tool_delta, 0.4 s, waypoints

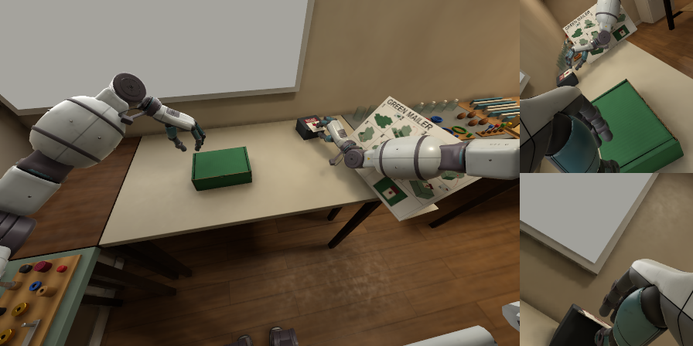R 308 535 733, -27 54 79, -17 -84 52, 19, tips 20 38 154, 30 78 154, 6 78 154. L -277 461 523, 0 100 0, -98 0 -21, 31, tips 22 -32 153, 30 -83 155, 6 -84 155. Base. Head -10 50. Camera 618, 0 77 64, 100 0 0

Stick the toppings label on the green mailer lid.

R500502503500500500501t500500500 L500500500500500500501t500500500i500500500m500500500 B500500500
